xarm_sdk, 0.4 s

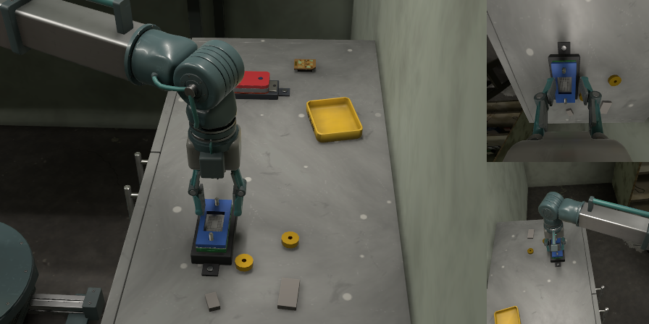R 702 -461 859, 0 0 -100, 99 -14 0, 43. Base. Camera 697 -1208 1566, 4 76 -64, 100 -8 -3
arm.set_servo_cartesian([702.1, -460.9, 858.7, 180.0, 0.0, 81.9])
arm.set_gripper_position(382)
base.move(0.0, 0.0, 0.0)

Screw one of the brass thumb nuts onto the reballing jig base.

arm.set_servo_cartesian([776.5, -488.1, 869.3, 180.0, 0.0, 99.0])
arm.set_gripper_position(313)
base.move(-0.1, 0.0, 0.0)
